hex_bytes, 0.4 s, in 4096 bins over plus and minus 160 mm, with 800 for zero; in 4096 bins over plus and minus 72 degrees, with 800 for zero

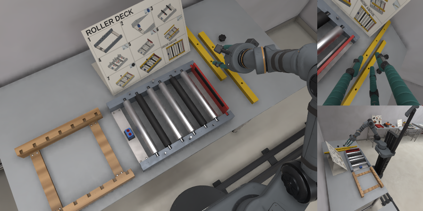R 287 805 563, -16 80 58, -40 -59 70, 46. Base. Camera 1783, 4 92 39, 100 -5 0

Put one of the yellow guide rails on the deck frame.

7729BFA52849840810A39800800800
